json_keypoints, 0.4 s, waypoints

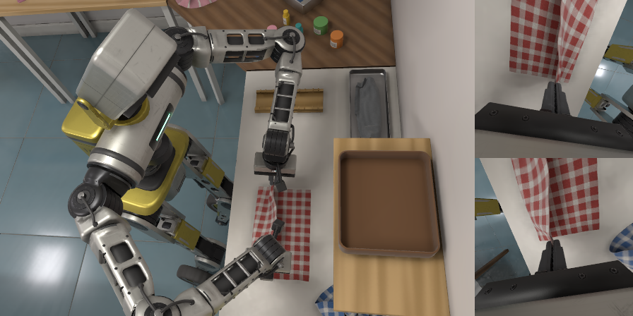R 390 -174 88, -13 2 -99, 96 24 -12, 2. L 328 70 89, -11 -9 -99, -96 -24 12, 2. Base. Camera 592 -376 1222, -30 38 -88, 92 34 -17
{"right": {"points": [405.7, -176.1, 206.9, 379.5, -176.7, 89.3, 400.5, -171.3, 86.7]}, "left": {"points": [341.2, 80.5, 208.0, 318.0, 67.6, 90.4, 338.8, 72.9, 87.7]}, "base": [0.0, 0.0, 0.000]}

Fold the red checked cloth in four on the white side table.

{"right": {"points": [435.3, -170.2, 191.7, 413.8, -170.0, 73.2, 433.1, -165.1, 71.4]}, "left": {"points": [370.4, 85.7, 192.3, 351.9, 74.6, 73.8, 371.4, 79.6, 72.0]}}
